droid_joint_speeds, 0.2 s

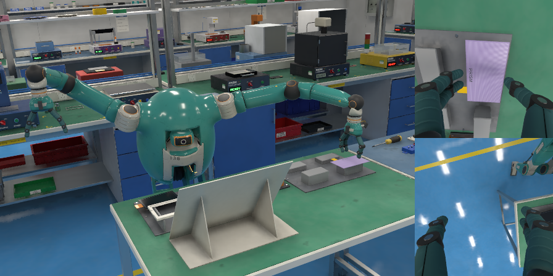R joints 89 146 -56 98 -57 106 77, 222 -575 323, 1 0 -100, 0 100 0, 126, tips 0 -75 146, 12 74 147, -12 74 147. L joints 94 101 -93 48 -63 82 -25, 399 730 95, -2 0 -100, 99 17 -2, 73, tips 0 45 145, 12 -44 147, -12 -45 147. Torso joints 404. Base. Camera 1967 -358 824, -91 24 -33, 27 96 -5

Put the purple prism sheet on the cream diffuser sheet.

[0.00, 0.00, 0.00, 0.00, 0.00, 0.00, 0.00, 0.00, 0.000, 0.000, 0.000, 0.000, 0.000, 0.000, 0.000, 0.000, 0.000, -0.16, -0.06, -0.03, -0.01, 0.12, -0.15, -0.02, 0.43, 0.000, 0.000, 0.000, 0.000, 0.000, 0.000, 0.000, 0.000, 0.000, 0.000, 0.000, 0.000, 0.00]
